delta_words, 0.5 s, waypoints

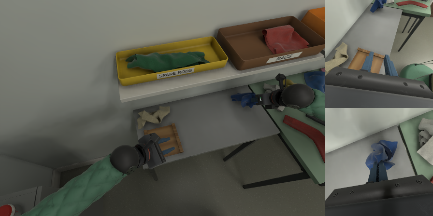R 438 627 427, -15 85 51, 98 7 16, 3. L 11 601 197, 66 62 43, 42 17 -89, 31. Base. Camera 748, -2 85 52, 100 3 0

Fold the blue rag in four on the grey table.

R left 15 up 48 near 39 ccw 14 tipright 4 open 3 L right 12 up 10 away 5 B501500500
